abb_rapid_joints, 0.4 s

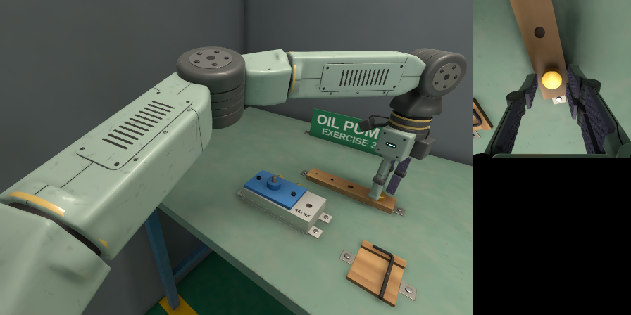R joints 11 104 96 68 75 90 -121, 669 -446 43, 0 0 -100, 68 -73 0, 38. Torso joints 618. Camera 221 -183 373, 85 12 -52, 13 -99 -1
MoveAbsJ [11.0,104.0,95.7,68.2,75.1,90.2,-121.3], vmax, fine, tool0;
g_MoveTo 38.1;
Set_torso [617.9];

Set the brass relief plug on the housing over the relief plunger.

MoveAbsJ [10.7,103.7,95.9,68.7,75.3,89.8,-121.4], vmax, fine, tool0;
